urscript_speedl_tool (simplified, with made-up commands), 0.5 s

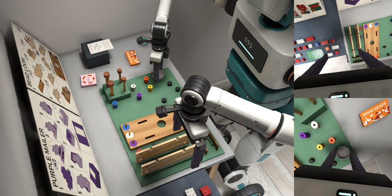R 52 1082 1027, 0 100 0, 28 0 96, 52. L 119 842 496, 0 100 0, -33 0 95, 128. Base. Camera 1114, 0 78 63, 100 0 0

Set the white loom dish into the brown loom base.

right: speedl(in_tool([-0.025, -0.073, -0.086, 0.01, 0.00, 0.25]), a=5)
right: rq_move(171)
left: speedl(in_tool([0.000, 0.000, 0.000, 0.00, 0.00, 0.00]), a=5)
left: rq_move(0)
set_base([0.000, 0.000, 0.000])
